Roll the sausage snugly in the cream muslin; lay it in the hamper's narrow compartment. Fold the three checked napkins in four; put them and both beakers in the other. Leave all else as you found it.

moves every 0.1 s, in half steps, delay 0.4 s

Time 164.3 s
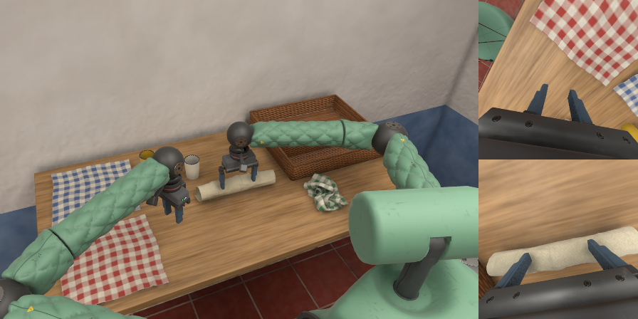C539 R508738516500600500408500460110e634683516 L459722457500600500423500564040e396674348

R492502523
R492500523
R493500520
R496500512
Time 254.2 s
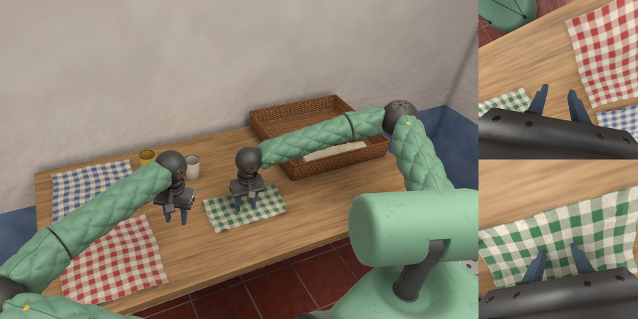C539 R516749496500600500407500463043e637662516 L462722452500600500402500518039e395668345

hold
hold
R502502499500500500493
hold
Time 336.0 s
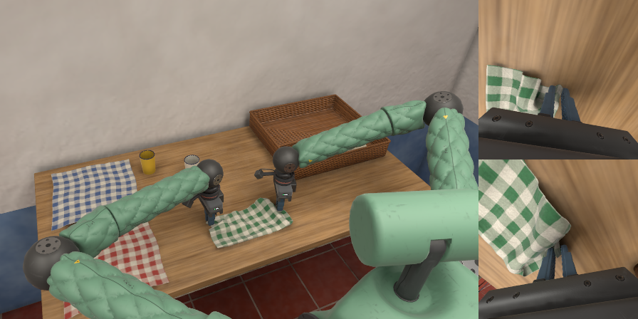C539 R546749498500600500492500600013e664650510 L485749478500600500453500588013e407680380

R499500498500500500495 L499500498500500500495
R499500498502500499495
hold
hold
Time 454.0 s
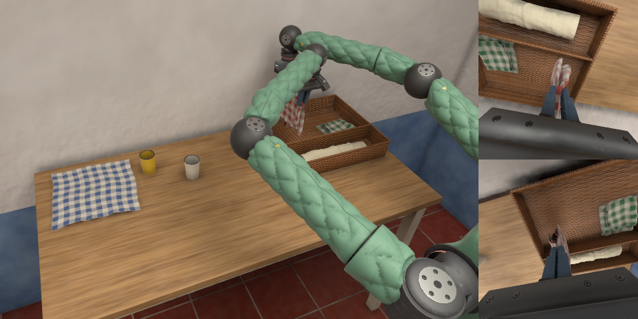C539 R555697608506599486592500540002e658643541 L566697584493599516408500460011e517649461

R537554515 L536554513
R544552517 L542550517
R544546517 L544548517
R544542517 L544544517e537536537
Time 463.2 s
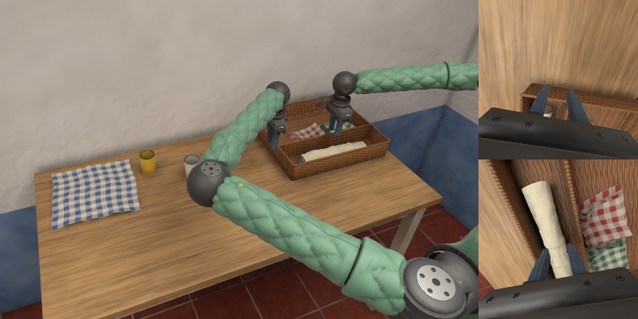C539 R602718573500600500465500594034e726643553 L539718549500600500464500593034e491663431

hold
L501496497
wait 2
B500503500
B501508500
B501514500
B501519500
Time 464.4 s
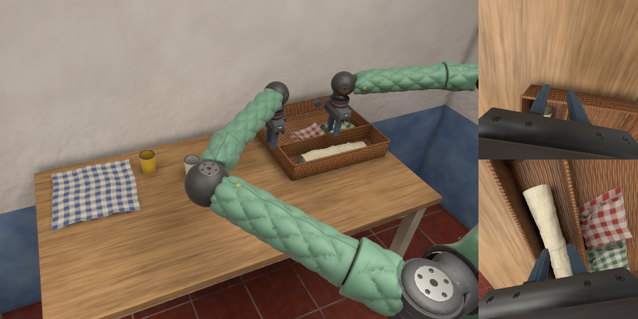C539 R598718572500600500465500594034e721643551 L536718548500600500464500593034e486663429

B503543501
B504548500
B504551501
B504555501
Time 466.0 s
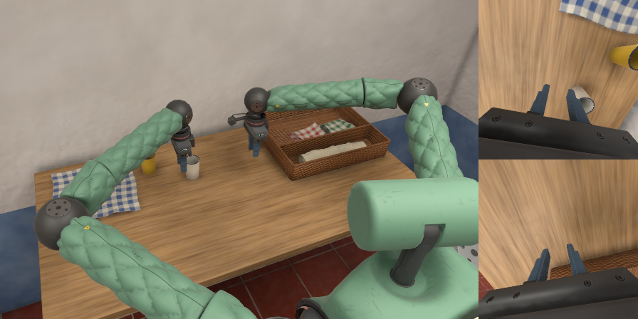C539 R514718533500600500464500593034e635643513 L452718509500600500464500593034e401663389

B505568501
B505565501
B505564501
B505560501
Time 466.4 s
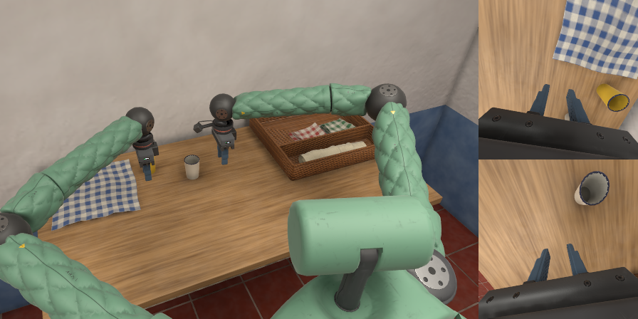C539 R487718520500600500464500593034e607643500 L424718496500600500463500593034e373663376

B505557501
B504554501
B504551501
B504547501
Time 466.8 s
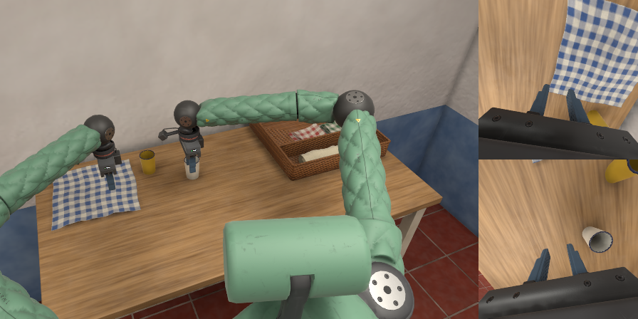C539 R461718508500600500464500593034e582643489 L398718484500600500463500593034e349663364

B503542500
B502537500
B502533501
B502528501
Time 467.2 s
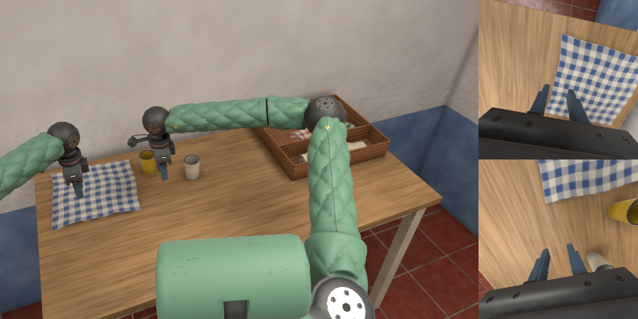C539 R439718498500600500464500593034e562643480 L377718473500600500463500593034e328663354

B502523500
B502517500
B501512500
B500507500
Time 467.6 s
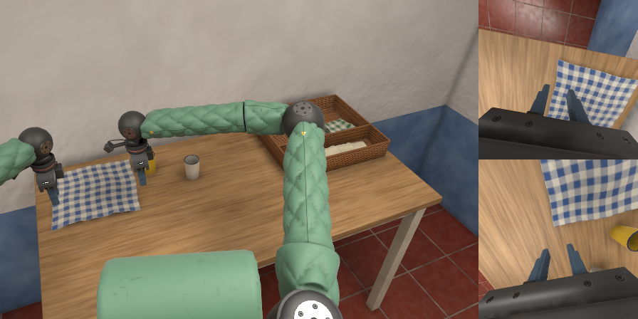C539 R425718491500600500463500593034e548643473 L363718466500600500463500593034e315663347

hold
hold
hold
hold
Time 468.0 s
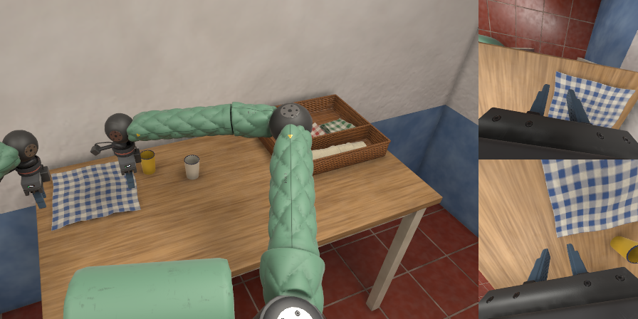C539 R419718489500600500463500593034e543643471 L356718464500600500463500593034e310663345

hold
hold
hold
R504522500 L502522499
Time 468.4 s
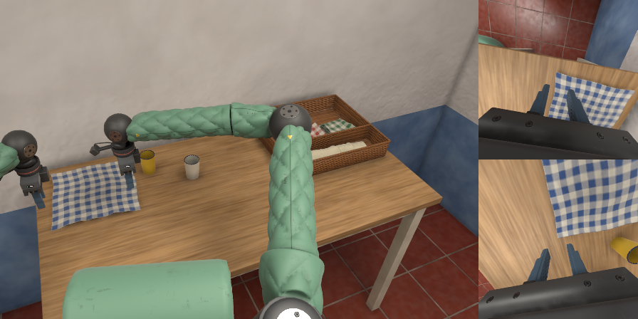C539 R419718489500600500463500593034e543643471 L357718463500600500463500593034e310663345

R505552502500502500500 L503552501500498500500
R505576507500504500500 L502576504
R505586507500504500500 L502584506500498500500e508542519
R506582504500504500500e480544510 L503582503500496500500
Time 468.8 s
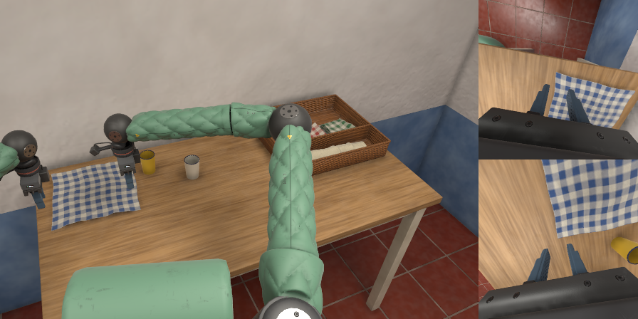C539 R419718489500600500463500593034e543644471 L356718464500600500463500593034e310664345

R505566502e480534508 L503566501
R502548499501502502500 L503550497
R503544497 L503542497
R501532497 L501532497
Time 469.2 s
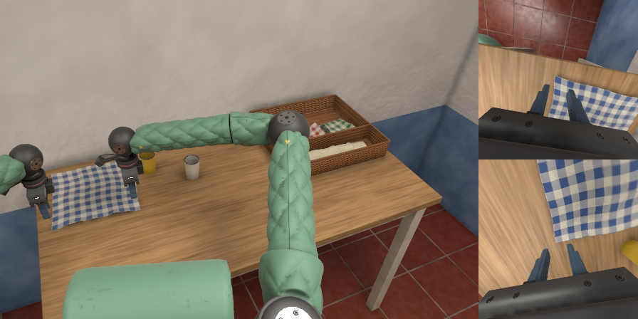C539 R420736490501600500466501594034e542652473 L357736465500600500461500592034e311672347

R499522498 L500522500
R499512498 L499510498
R501504497 L501504497
hold
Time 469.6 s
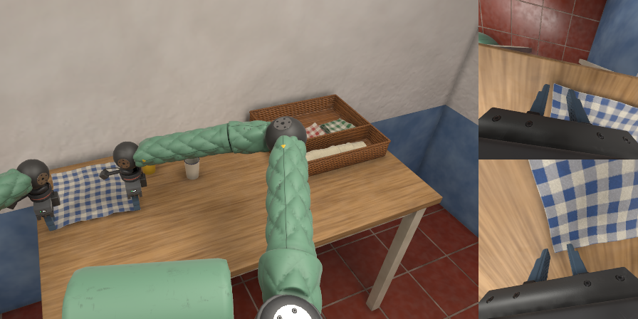C539 R420747490500600500467500594034e542656474 L357747465500600500460500592034e311677347

hold
hold
R500498500500500500494 L500500500500498500494
hold
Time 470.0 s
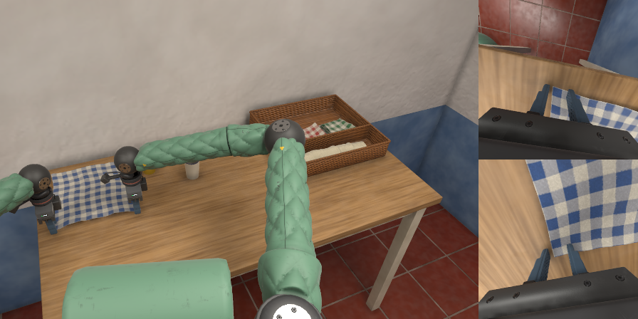C539 R420749490500600500467500594034e541657474 L357749465500600500460500592034e311678347

L500500500500500500500
L501500497
hold
R499500498500500500495 L501500497500500500494
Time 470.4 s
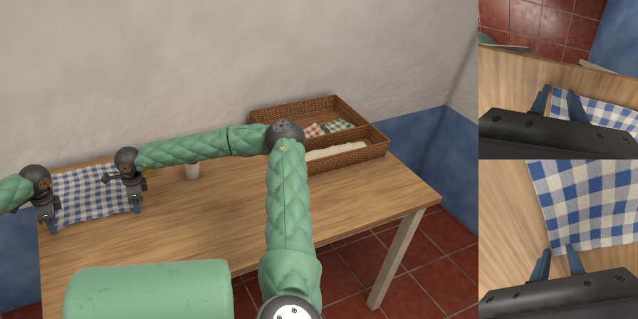C539 R420749491500600500467500594028e541657474 L357749465500600500459500591028e311678348

hold
L500500500
R500500500
hold
hold
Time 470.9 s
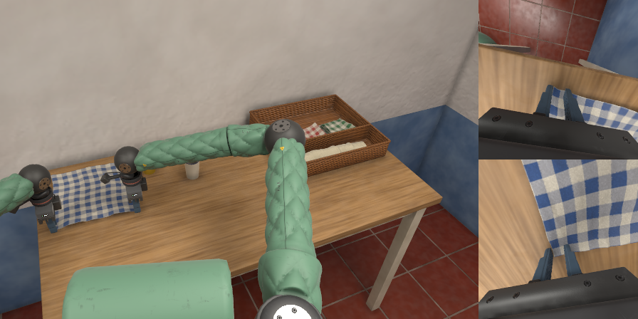C539 R420749491500600500467500594023e541657474 L357749465500600501460499592022e311678347

R501500497499500498494 L501500497500500500494
hold
R500500500500500500500 L499500498
hold
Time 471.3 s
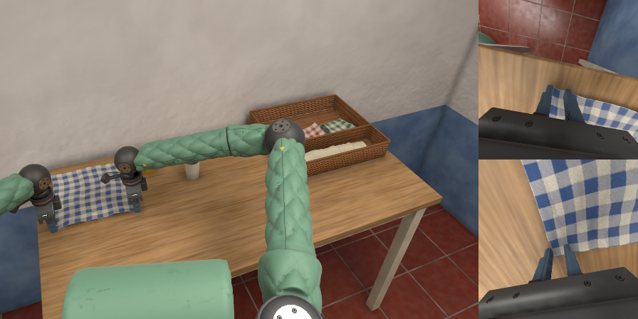C539 R420749491500600500467500594023e541658474 L357749465500600501460499592022e311678348

hold
R502500499500500500494 L502500499500500500494
L500500500
R500500500500500500497 L500500500498500501497
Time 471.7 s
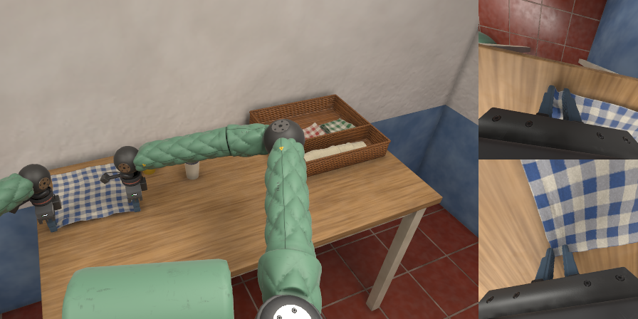C539 R420749491500600500467500594017e541658474 L357749465500600501460499592016e311678348

hold
R500500500500500500497 L500500500500500500500
hold
R502500499500500500508
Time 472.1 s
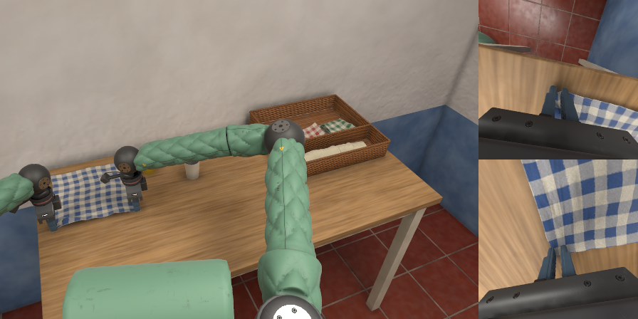C539 R420749491500600500467500594007e541658474 L357749466500600500460500592006e311678348

hold
L501500497
hold
R499500498502502499495 L501500497500500500495
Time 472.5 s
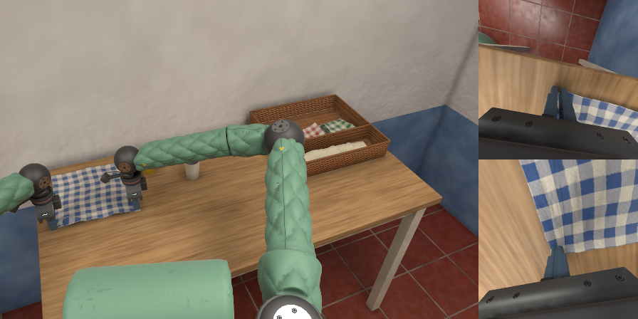C539 R420749491500600500467500594000e541658474 L357749466500600500460500592006e311678348

L499500498
R500500500500500500500
hold
hold
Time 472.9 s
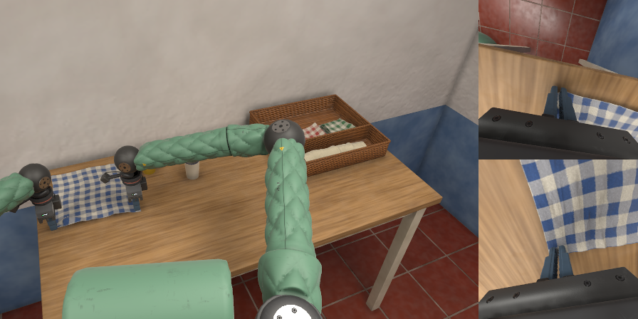C539 R420749491500600500467500594006e541658474 L357749466500600500460500592006e311678348

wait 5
R502492499 L501494497
R502484499500500500516 L501486497500500500516
R500480500 L503480497503500501500
R500480500503500501535 L505480496503500501535
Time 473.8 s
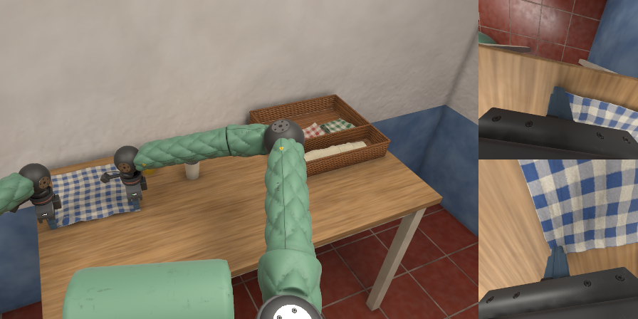C539 R420749491500600500467500594000e541658474 L357749466500600500460500592000e311678348

R501484497 L503484497
R501488497502500499514 L502488499501500502513
hold
L501496497500500500500
